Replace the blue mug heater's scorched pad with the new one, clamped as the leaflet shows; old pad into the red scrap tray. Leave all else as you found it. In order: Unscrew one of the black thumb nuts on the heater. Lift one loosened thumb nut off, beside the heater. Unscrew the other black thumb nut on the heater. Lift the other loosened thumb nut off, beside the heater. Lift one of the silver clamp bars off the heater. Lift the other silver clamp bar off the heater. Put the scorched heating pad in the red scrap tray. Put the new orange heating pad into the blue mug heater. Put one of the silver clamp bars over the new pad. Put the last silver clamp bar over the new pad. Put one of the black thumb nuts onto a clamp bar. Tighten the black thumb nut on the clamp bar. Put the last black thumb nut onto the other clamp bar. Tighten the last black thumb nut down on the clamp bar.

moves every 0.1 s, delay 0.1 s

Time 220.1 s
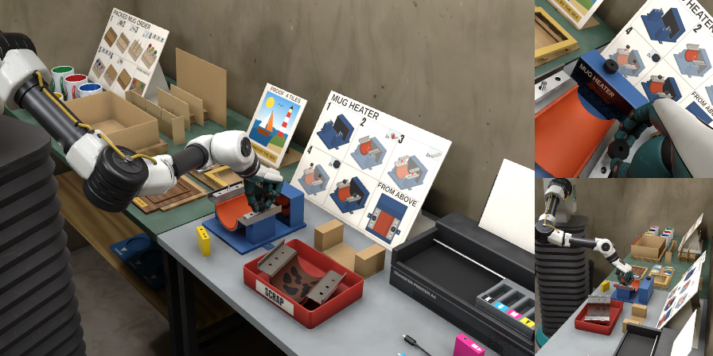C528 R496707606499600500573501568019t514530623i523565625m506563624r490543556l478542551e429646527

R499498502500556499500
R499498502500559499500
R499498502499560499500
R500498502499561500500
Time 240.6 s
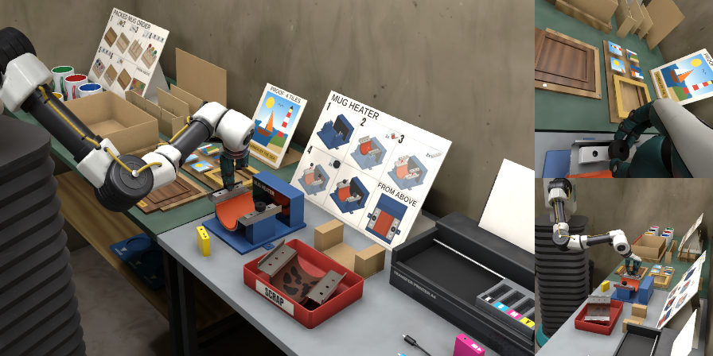C528 R476706632500600500493500600019t514530624i524564625m506563624r490543556l478542551e427660549

R499500501500549500500
R499499501500551500500
R499499501500553499500
R499499501500556499500
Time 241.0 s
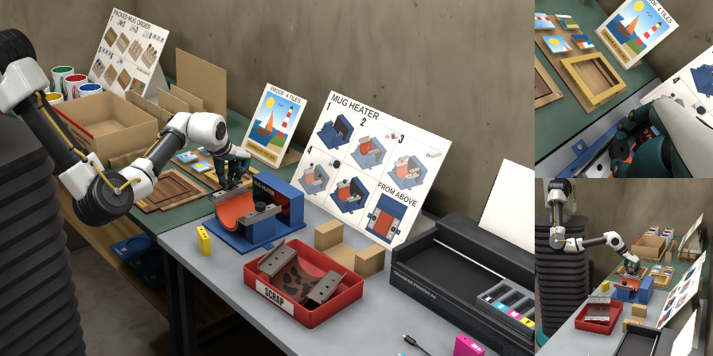C528 R476706632499600500557500582019t513530624i524564625m506563624r490543556l478542551e416669549

R499499501499557499500
R499499501499558500500
R499499501499559500500
R500499500499559500500t504519494
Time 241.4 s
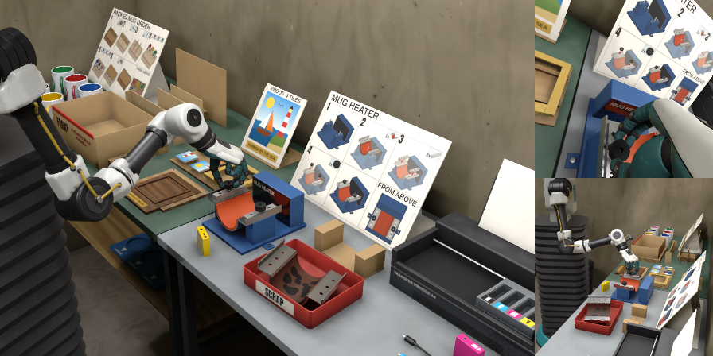C528 R476706632499600501598500518019t513530624i524564625m506563625r490543556l478542551e401679568

R499499500499559500500
R499499500499559500500
R499499501499559500500
R499498500498552500500t503513496i499494498m500495498
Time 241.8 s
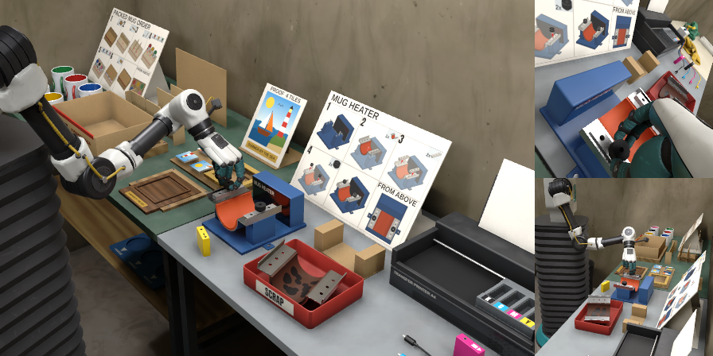C528 R476706632499600501581501441019t514530624i524564625m506563624r490543556l478542551e400676590

R499498500499531500500t501503500i500499500m500499500
R499498500499512500500t500498500i500502500m500501500
Rm500501500
hold
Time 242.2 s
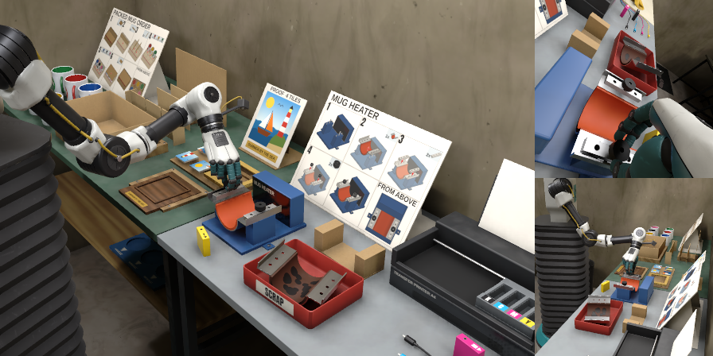C528 R476706632500600500545500411021t513528624i524565625m506564625r490543556l478542551e406669601

hold
Ri500499500
Rt501501500
hold
R499498499500499500500t501498500i500502500m500503500
R499498499501483500500t501497500i500503500m500504500
R499499500501461500500i500503500
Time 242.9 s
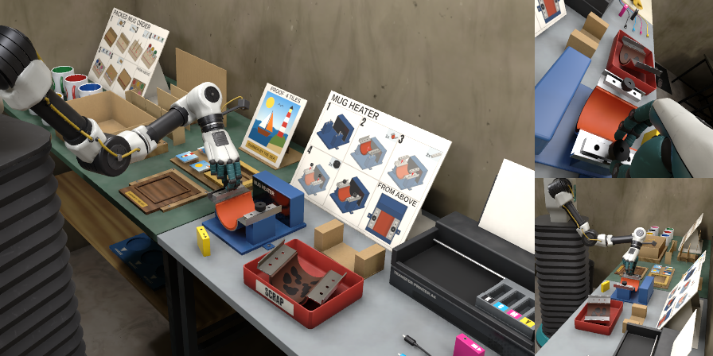C528 R476706632500600500545500411024t513527624i524566625m506565625r490543556l478542551e406669601

R498499499500446499500r500498502l500499502
R498498499500441499500r500497504l500499503
R498498499500441499500t501499500i500501500m500501500r500498507l501498506
R499498500500440500500l500499504
